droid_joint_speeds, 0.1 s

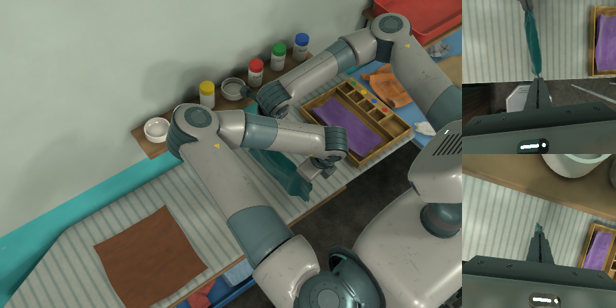R joints 93 21 -103 107 75 -82 81, 600 -57 177, 23 -8 -97, 11 -99 11, 2. L joints 96 2 -106 126 -108 78 -46, 409 -79 177, 22 -7 -97, 11 -99 10, 2. Torso joints 758. Base. Camera -23 520 1312, 45 -34 -82, -58 -81 2

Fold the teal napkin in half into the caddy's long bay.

[0.00, 0.04, 0.00, 0.02, -0.01, 0.02, -0.02, 0.99, 0.00, -0.04, 0.00, -0.05, 0.02, 0.01, -0.02, 0.99, 0.000, 0.040, -0.173, -0.12]
